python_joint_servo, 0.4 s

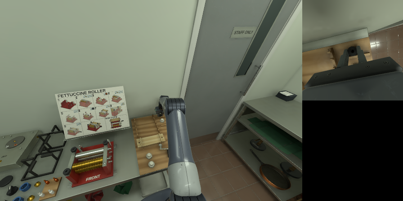R joints 13 71 43 5 51 -20, 731 -140 26, 26 1 -97, 6 -100 0, 27. Torso joints 568. Base. Camera 27 131 749, 78 -20 -59, -25 -97 0
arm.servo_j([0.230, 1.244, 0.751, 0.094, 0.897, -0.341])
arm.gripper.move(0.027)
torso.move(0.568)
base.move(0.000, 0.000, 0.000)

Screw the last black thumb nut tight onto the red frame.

arm.servo_j([0.220, 1.180, 0.806, 0.095, 0.909, -0.348])
arm.gripper.move(0.019)
